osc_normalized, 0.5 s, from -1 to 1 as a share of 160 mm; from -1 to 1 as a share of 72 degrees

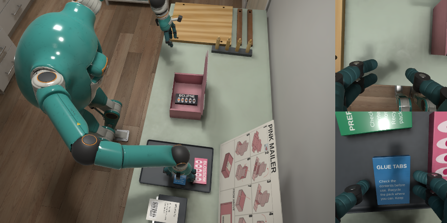R 576 -399 21, 2 1 -100, 100 -1 2, 62, tips 0 -40 146, 12 39 147, -12 39 146. L 455 232 162, 26 0 -97, 0 -100 0, 40, tips 0 29 145, 12 -28 147, -12 -28 146. Base. Camera 608 -721 1095, -10 50 -86, 99 15 -3

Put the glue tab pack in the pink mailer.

[0.000, 0.000, 0.000, 0.000, 0.000, 0.000, 0.52, 0.000, 0.130, -0.017, 0.000, -0.108, -0.005, 0.000, -0.108, -0.005, 0.000, 0.000, 0.000, 0.000, 0.000, 0.000, 0.37, 0.000, 0.000, 0.000, 0.000, 0.000, 0.000, 0.000, 0.000, 0.000, 0.000, 0.000, 0.000]
